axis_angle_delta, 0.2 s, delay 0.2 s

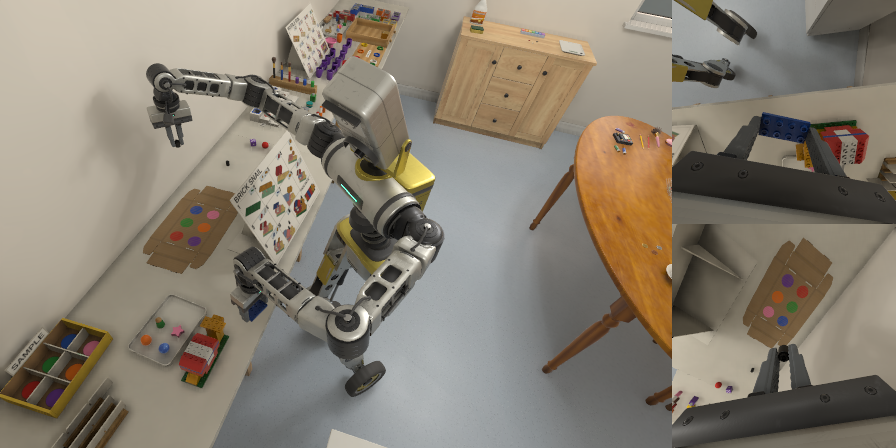R 420 -500 1131, 0 0 -100, 100 -2 0, 14. L 420 51 943, 0 0 -100, 93 37 0, 63. Base. Camera 599 567 1892, -42 -52 -74, -84 54 10

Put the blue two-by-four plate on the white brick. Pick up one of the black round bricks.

right position: 0.0 0.0 0.0; gripper: 0.0
left position: 4.3 0.1 1.0; rotation: 0.00 0.01 -1.00 13.9; gripper: 5.3
base: 0.0 0.0 0.0
